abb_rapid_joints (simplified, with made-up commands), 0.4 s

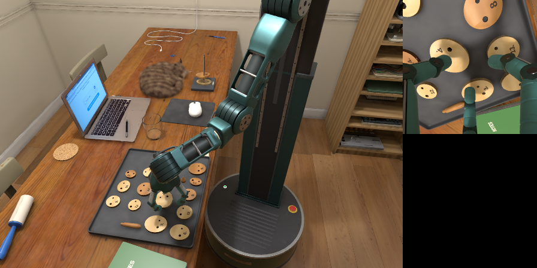R joints 22 28 66 -38 -109 -71, 449 -219 53, 0 0 -100, 75 67 0, 58, tips 0 -38 152, 33 19 152, -32 19 153. Torso joints 707. Base. Camera 901 117 827, -68 -31 -67, -40 92 -2
MoveAbsJ [22.2,27.7,65.6,-37.7,-108.8,-71.4], v10, fine, tool0;
g_MoveTo 58.5;
Set_thumb [0.0,-37.8,152.2];
Set_index [32.7,18.9,152.3];
Set_middle [-32.1,18.5,152.7];
Set_torso [706.8];
Set_base [0.0,0.0,0.0];

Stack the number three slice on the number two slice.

MoveAbsJ [22.4,26.8,67.6,-37.9,-109.4,-72.1], v200, fine, tool0;
g_MoveTo 58.7;
Set_thumb [0.0,-37.5,152.3];
Set_index [32.5,18.6,152.3];
Set_middle [-32.7,18.1,152.2];
Set_base [68.6,0.0,0.0];
